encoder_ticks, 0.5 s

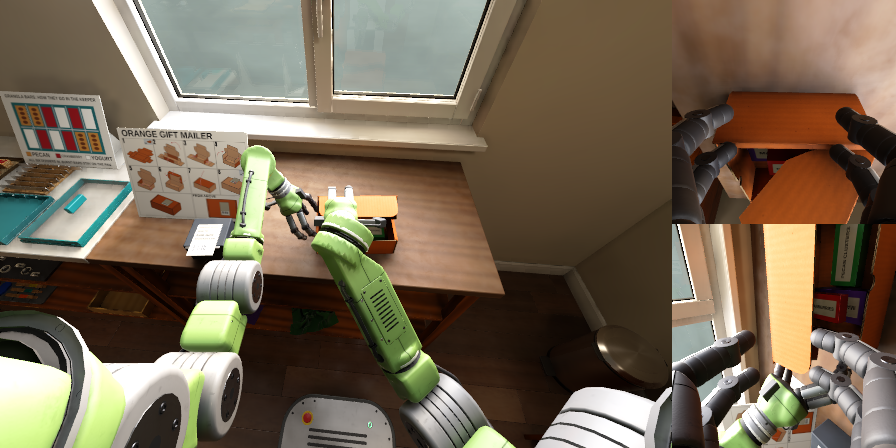R joints -40 -27 76 81 2 -98 -123, 533 37 236, 81 7 -59, -59 -5 -81, 44, tips 18 -31 146, 18 30 146, -18 30 147, -18 -30 147. L joints 5 17 51 37 73 -130 -127, 611 136 81, 4 -43 -90, 100 9 0, 84, tips 18 50 146, 18 -50 147, -18 -50 147, -18 50 147. Torso joints 727. Base. Head 5 51. Camera 103 8 709, 63 6 -78, 9 -100 0
1589,1738,2908,2966,2071,930,651,44,18,-31,146,18,30,146,-18,30,147,-18,-30,147,2105,2246,2625,2467,2877,573,608,84,18,50,146,18,-50,147,-18,-50,147,-18,50,147,727,0,0,2048,2107,2628

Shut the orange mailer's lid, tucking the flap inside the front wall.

1676,1972,2972,2663,2320,708,697,61,18,-39,146,18,39,146,-18,39,147,-18,-39,147,2097,2249,2604,2470,2851,591,599,84,18,50,146,18,-50,147,-18,-42,148,-18,52,147,726,0,0,2048,2105,2628
